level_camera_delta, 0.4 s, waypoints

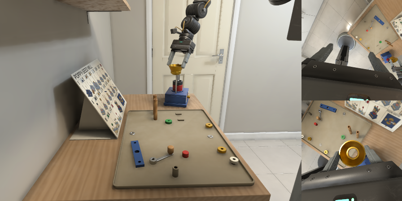R 124 163 977, -36 86 -36, -72 0 70, 76. L 240 -157 423, 0 100 0, -51 0 86, 110. Base. Camera 1275, 0 34 94, 100 1 0

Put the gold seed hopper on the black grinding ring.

R529442642500502499489 L500500500500500500500 B500500500
